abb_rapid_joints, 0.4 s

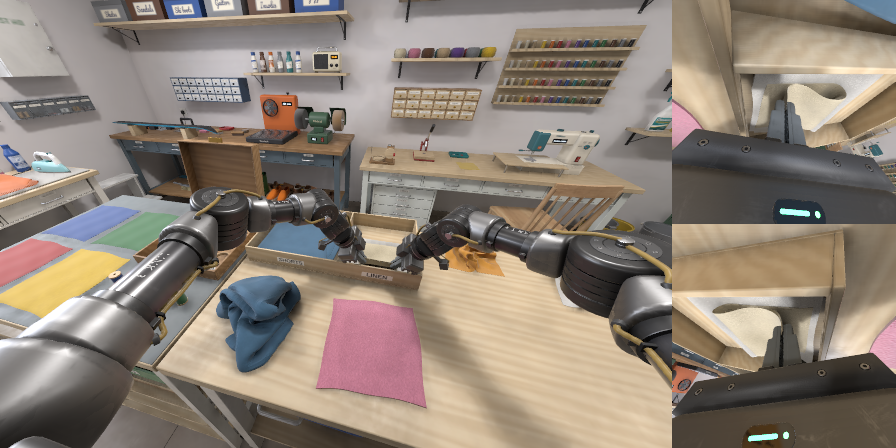R joints 89 13 -106 64 -43 7 51, 709 -48 911, 30 42 -85, -94 0 -34, 2. L joints 89 14 -106 64 -43 7 50, 711 61 910, 31 -43 -85, 94 0 34, 2. Torso joints 737. Base. Camera 136 20 1451, 80 19 -57, 23 -97 0
T_ROB_R: MoveAbsJ [89.4,12.9,-106.2,63.6,-43.3,7.1,50.9], vmax, fine, tool0;
T_ROB_R: g_MoveTo 2.2;
T_ROB_L: MoveAbsJ [89.2,14.5,-105.8,64.0,-43.3,7.3,49.8], vmax, fine, tool0;
T_ROB_L: g_MoveTo 2.2;
Set_torso [737.3];
Set_base [0.0,0.0,0.0];

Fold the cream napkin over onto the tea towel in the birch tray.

T_ROB_R: MoveAbsJ [89.8,13.3,-105.8,64.9,-44.7,7.5,52.0], vmax, fine, tool0;
T_ROB_R: g_MoveTo 22.2;
T_ROB_L: MoveAbsJ [89.7,14.8,-105.4,65.4,-44.9,7.5,50.9], vmax, fine, tool0;
T_ROB_L: g_MoveTo 23.1;
Set_base [-0.1,0.0,0.0];
